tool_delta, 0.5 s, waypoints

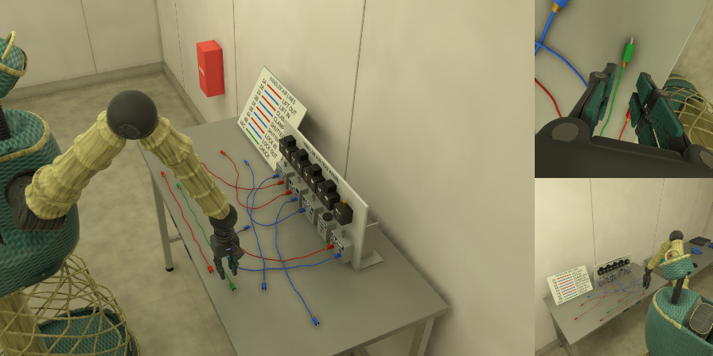R -133 1308 1199, 0 100 1, -91 0 -42, 29. Base. Camera 1368, 0 61 79, 100 0 0

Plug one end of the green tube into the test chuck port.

R511499507500501499500 B500500500
